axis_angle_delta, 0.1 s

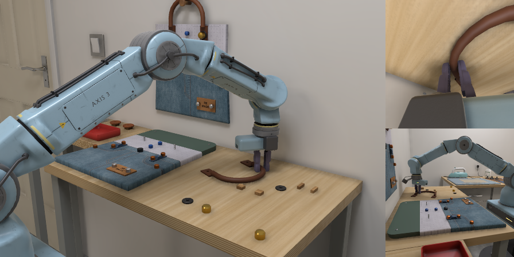R 695 -187 14, 0 0 -100, -79 61 0, 14. Camera -172 -667 393, 74 62 -27, 64 -77 -1

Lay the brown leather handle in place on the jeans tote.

position: 0.0 0.0 0.5; gripper: 1.0
